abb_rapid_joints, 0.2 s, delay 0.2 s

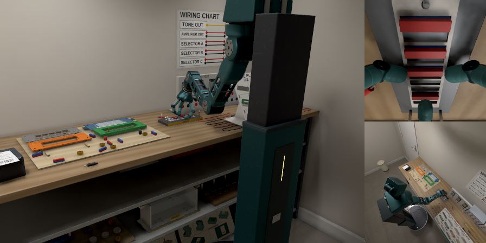R joints 13 30 89 4 -85 -158, 574 -62 28, -1 31 -95, -88 45 15, 45, tips 0 -33 140, 30 17 139, -22 13 133. Torso joints 665. Base. Camera -773 889 503, 78 -56 -29, -58 -82 2
MoveAbsJ [13.1,29.9,89.2,4.4,-85.2,-158.4], vmax, fine, tool0;
g_MoveTo 45.5;
Set_thumb [0.0,-32.8,140.0];
Set_index [29.9,17.3,139.4];
Set_middle [-22.3,12.9,132.8];
Set_torso [665.0];
Set_base [0.0,0.0,0.0];

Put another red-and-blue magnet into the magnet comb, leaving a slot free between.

MoveAbsJ [13.1,30.3,90.1,4.5,-86.6,-158.3], vmax, fine, tool0;
g_MoveTo 47.3;
Set_thumb [0.0,-32.5,137.4];
Set_index [30.2,17.7,139.7];
Set_middle [-23.9,13.5,133.4];
